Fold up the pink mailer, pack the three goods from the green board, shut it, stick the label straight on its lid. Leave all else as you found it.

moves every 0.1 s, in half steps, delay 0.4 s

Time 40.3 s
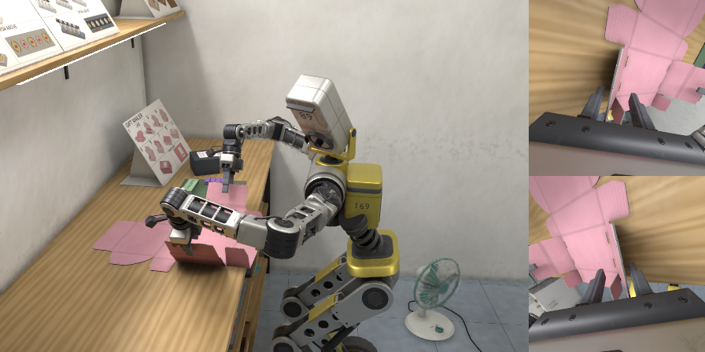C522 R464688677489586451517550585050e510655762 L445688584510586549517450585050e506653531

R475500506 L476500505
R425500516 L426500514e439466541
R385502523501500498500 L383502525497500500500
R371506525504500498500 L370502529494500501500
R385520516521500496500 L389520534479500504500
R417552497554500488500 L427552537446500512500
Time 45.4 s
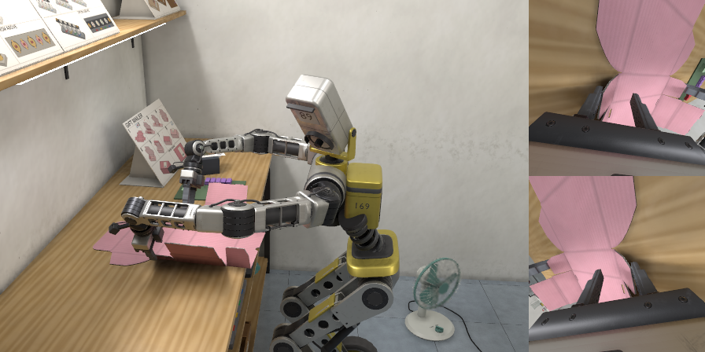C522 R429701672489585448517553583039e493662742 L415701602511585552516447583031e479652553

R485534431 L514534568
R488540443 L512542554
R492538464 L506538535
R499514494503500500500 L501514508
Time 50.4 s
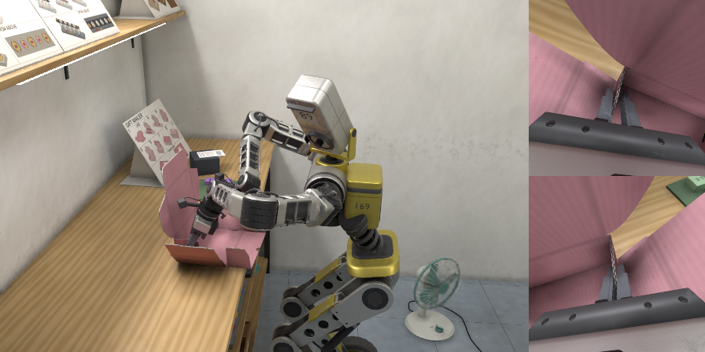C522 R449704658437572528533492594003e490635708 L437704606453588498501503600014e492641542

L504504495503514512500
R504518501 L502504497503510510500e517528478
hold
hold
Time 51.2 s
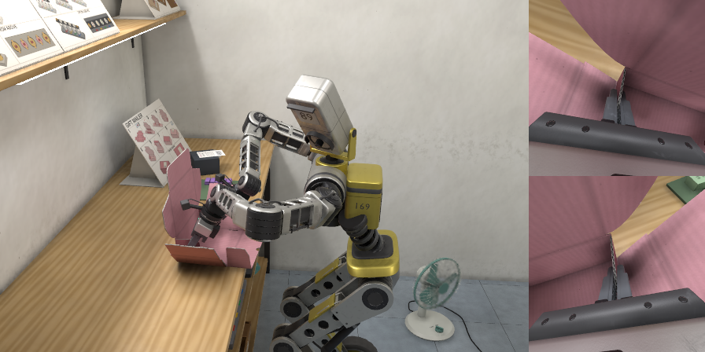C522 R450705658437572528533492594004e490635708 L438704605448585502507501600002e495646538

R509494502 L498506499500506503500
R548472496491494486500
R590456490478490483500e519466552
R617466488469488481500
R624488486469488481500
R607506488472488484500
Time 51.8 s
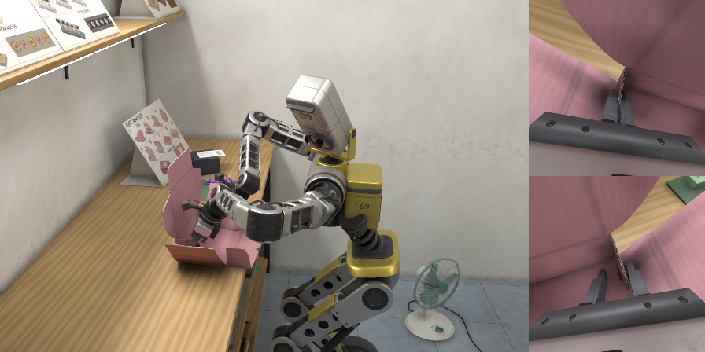C522 R454703658440576525531493595036e490634711 L438704605447585504509501600002e496647538

R584518491478490486500
R566524492482494487500
R553524493486496489500
R531516496492496494500
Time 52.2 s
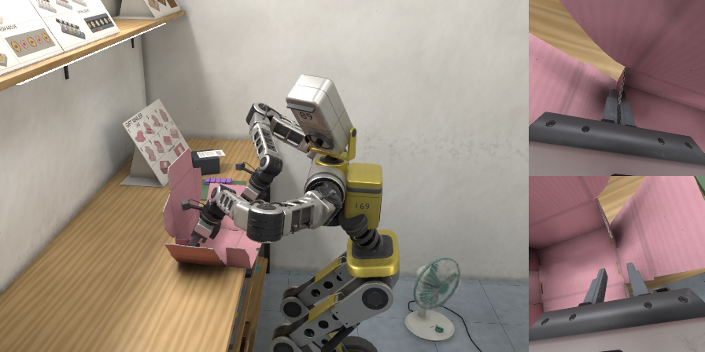C522 R476698656447585505523509597036e493630720 L438705605447585504509501600002e496647538

R511506498
R500502500500500500500
R500500500
hold
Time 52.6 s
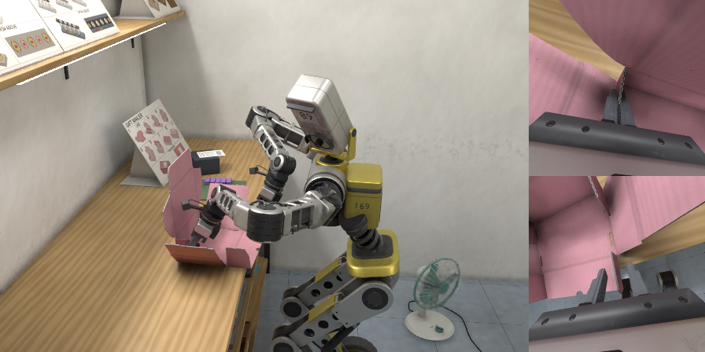C522 R489703654454588491519519596036e492635725 L438705605447585504509501600002e496647538

R500500500500500500464
hold
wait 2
R497500500501500496500
R490494497508498476500
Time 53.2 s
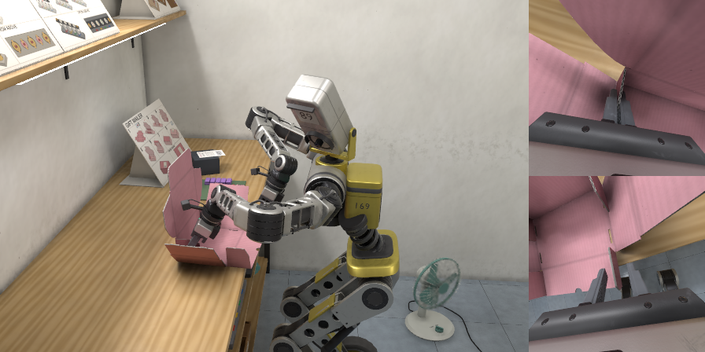C522 R489703654454588491519519596031e492635725 L438705605447585504509501600002e496647538

R481486496515498454500
R476484495513496442500
R475484496507496440500
R473490499500496440500
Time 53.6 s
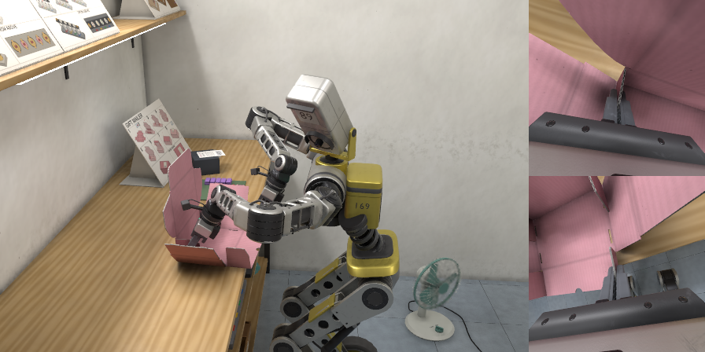C522 R489703654457590492520518596002e492635725 L438705605447585504509501600002e496647538

R469494501494496438500
R466500505490498440500
R468504506489500444500
R472510504491502466500
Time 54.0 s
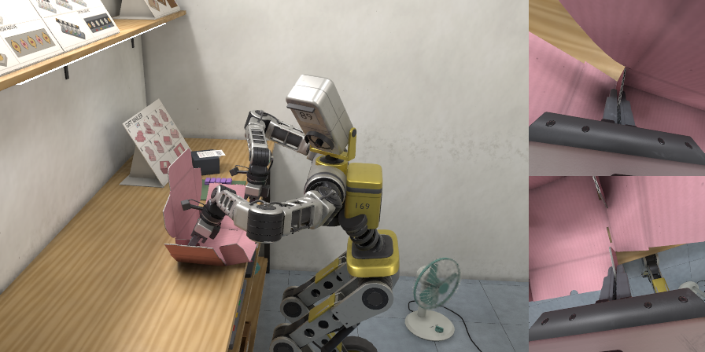C522 R484699653497600500520500598002e490642725 L438705605447584504509501600002e496647538

R476516502497502490500
R467524500502502514500
R453534502505502529500
R443544502508502546500
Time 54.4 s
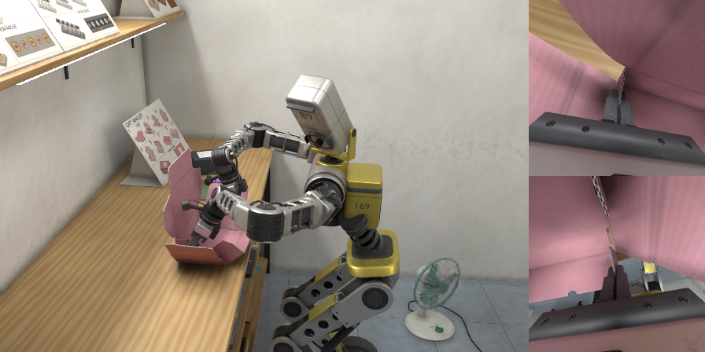C522 R478699654539592494518499598002e487652723 L437705605447584504509501600002e496647538

R440550503511504558500
R440552503512504564500
R444550505510504563500 L502506501500502500500
R461534505508504549500 L503508500501508506500
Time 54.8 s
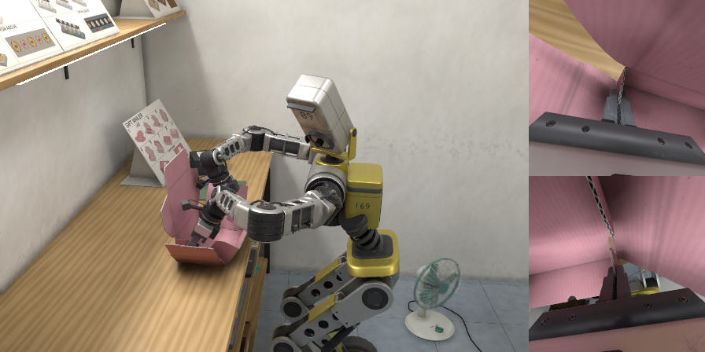C522 R473700655536593496517498599003e486652721 L437705605447584504509501600002e496647538

R475518503507506533500 L507512498502514511500
R486510499507504523500 L508514496504518515500
R488508499508504519500 L507514498503518512500
R491508498506504515500 L506512499502512507500
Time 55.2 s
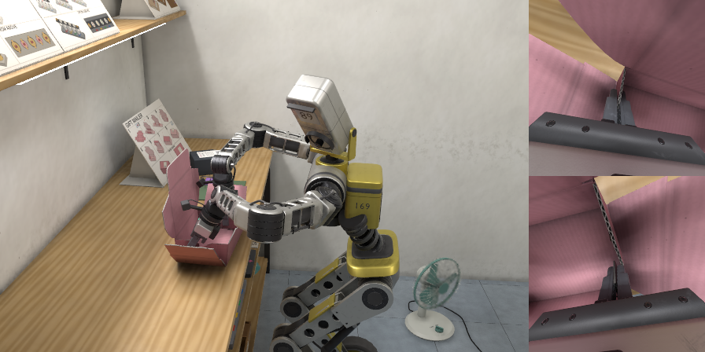C522 R463709656500600501517499599004e488648723 L437705604446584504509501600002e496647537

L506512502
hold
hold
R495508496504504505521
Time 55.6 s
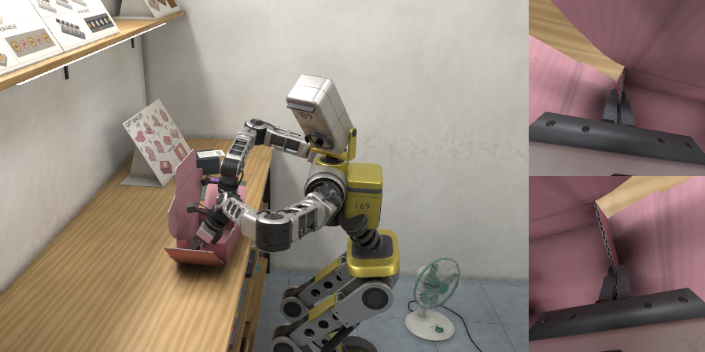C522 R461710657483598503518500598003e488646724 L438705603439579510517501598003e502652533

hold
hold
hold
R497478500
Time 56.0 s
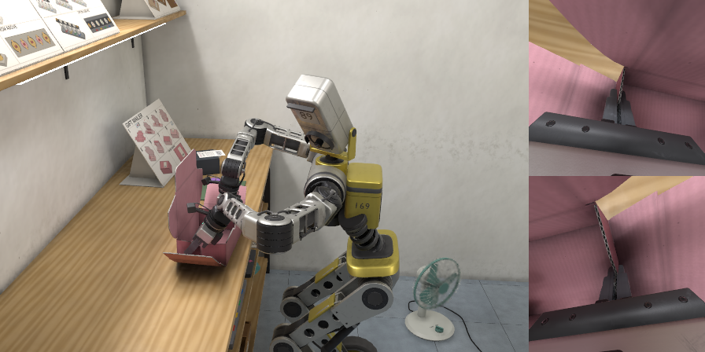C522 R460710657482598504518500598003e488646724 L438705603439578510518501598003e502652533

R497440500
R498412499
R498404499
R500426500
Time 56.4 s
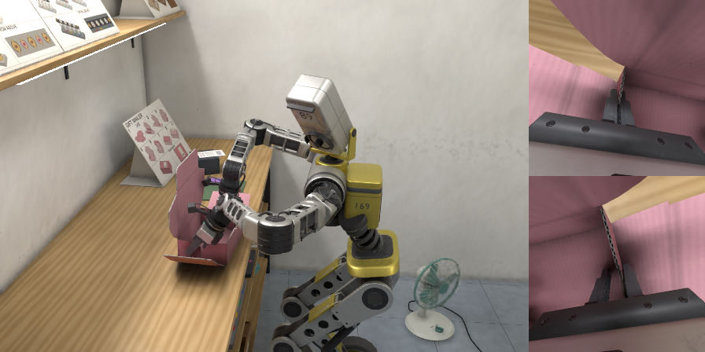C522 R460709657480598505519498598024e488645723 L438705604439578513521500598002e503652533

R500464500
R500492500
hold
hold
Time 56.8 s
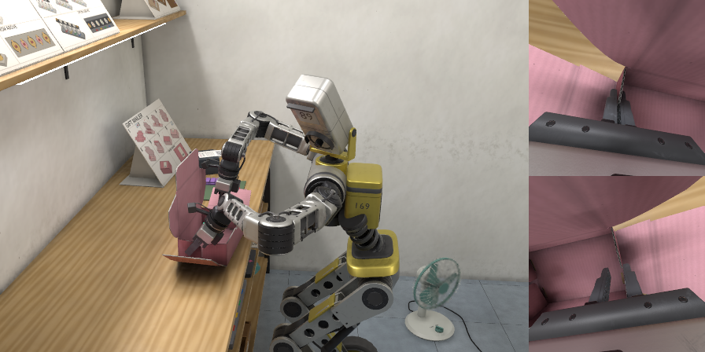C522 R460693657480598505519499598024e490638723 L438705604439578513521500598002e503652532

hold
R498502499
hold
R497502498
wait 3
R516478542494500501536
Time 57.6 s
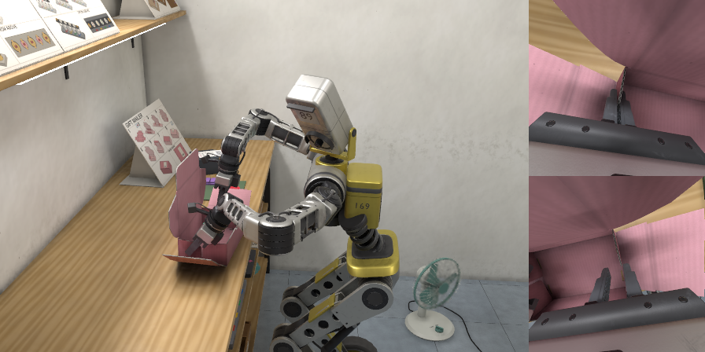C522 R460690657480598505519499598024e491636723 L438705604439578513521500598002e503652532

R530454586486502502500
R537444611480502503500e566492635
R534454608479500502500e578504632
R525474612471498498500
R519498614462496494500
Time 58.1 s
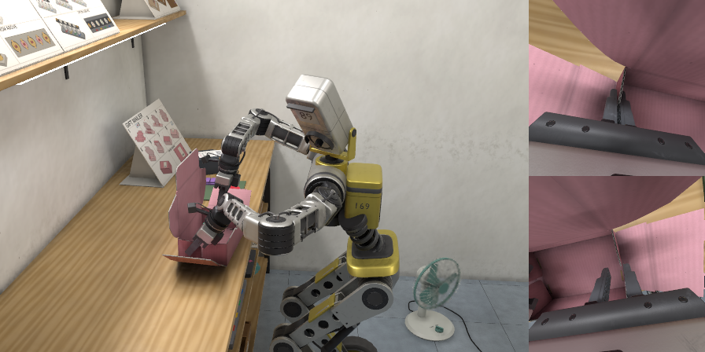C522 R462687662479598503520501598047e495635734 L438705604439578513521500598002e503652532

R515522612457496490500
R514542598454494491500
R510574570456494492500
R505600539459494494500
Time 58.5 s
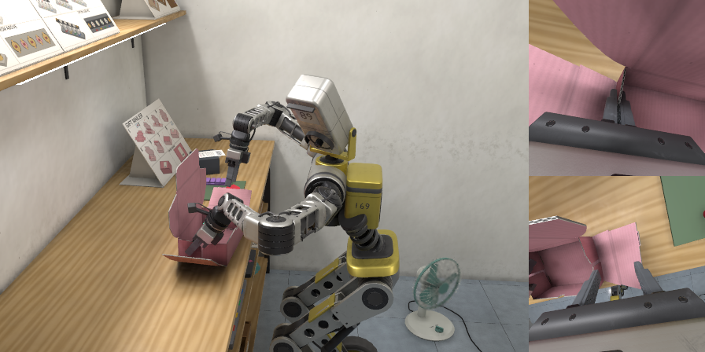C522 R468680683478597487519517597060e508638755 L438705604439578513521500598002e503652532

R496600485466496499500
R487582440480498500500
R483554420518498493500e413494462 Le504504498
R484530425548498489500
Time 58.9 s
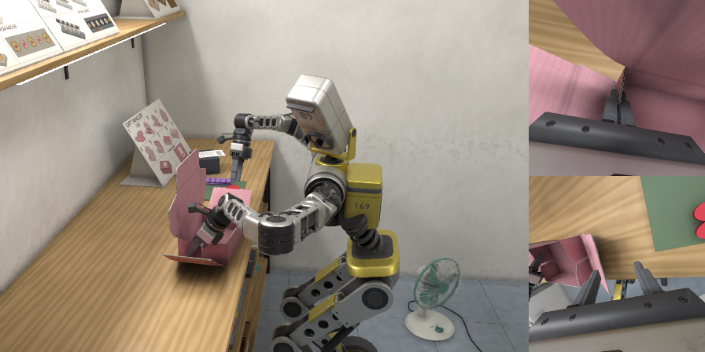C522 R470689703485588456518546587060e530656775 L438705604439578513521500598002e503652532

R485506446525500497500
R493496470481502506500
R496492485456502509500
R496486482450500510500
